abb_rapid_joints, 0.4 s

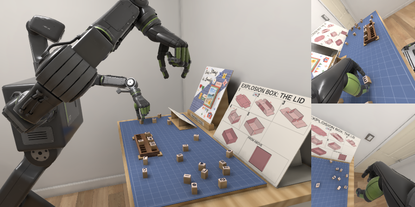R joints 120 45 -77 95 -101 109 -116, 486 -242 376, -1 0 -100, 94 -34 -1, 21, tips 15 22 124, 16 72 125, 6 44 74, -10 40 66, -22 39 60. L joints 109 92 -117 111 115 -56 -51, 369 363 48, 0 0 -100, -50 86 0, 15, tips 15 -25 124, 15 -66 125, 7 -44 74, -10 -41 66, -21 -39 60. Torso joints 373. Base. Camera 386 -859 456, 6 96 -26, 99 -8 -7
T_ROB_R: MoveAbsJ [120.4,44.6,-77.3,94.7,-100.6,108.7,-116.1], vmax, fine, tool0;
T_ROB_R: g_MoveTo 21.2;
T_ROB_R: Set_thumb [14.7,21.6,124.3];
T_ROB_R: Set_index [15.5,71.9,124.9];
T_ROB_R: Set_middle [6.0,43.8,74.1];
T_ROB_R: Set_ring [-10.0,40.0,66.1];
T_ROB_R: Set_little [-21.5,39.4,59.6];
T_ROB_L: MoveAbsJ [109.0,92.1,-117.4,110.8,114.7,-56.1,-51.2], vmax, fine, tool0;
T_ROB_L: g_MoveTo 14.6;
T_ROB_L: Set_thumb [15.0,-25.4,124.5];
T_ROB_L: Set_index [15.3,-66.3,125.2];
T_ROB_L: Set_middle [6.6,-43.7,74.1];
T_ROB_L: Set_ring [-9.7,-40.7,65.7];
T_ROB_L: Set_little [-21.3,-39.2,59.5];
Set_torso [373.4];
Set_base [0.0,0.0,0.0];

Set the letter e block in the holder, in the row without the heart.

T_ROB_R: g_MoveTo 21.0;
T_ROB_R: Set_thumb [14.7,21.5,124.3];
T_ROB_R: Set_index [15.3,72.1,124.9];
T_ROB_R: Set_middle [6.0,43.8,74.2];
T_ROB_R: Set_ring [-10.1,39.8,66.1];
T_ROB_R: Set_little [-21.3,39.5,59.7];
T_ROB_L: MoveAbsJ [108.1,92.0,-118.0,110.7,114.7,-54.9,-52.0], vmax, fine, tool0;
T_ROB_L: g_MoveTo 0.0;
T_ROB_L: Set_thumb [16.2,-39.9,121.5];
T_ROB_L: Set_index [17.3,-52.4,122.1];
T_ROB_L: Set_middle [6.6,-43.8,72.2];
T_ROB_L: Set_ring [-9.7,-40.7,63.7];
T_ROB_L: Set_little [-21.3,-39.2,57.5];
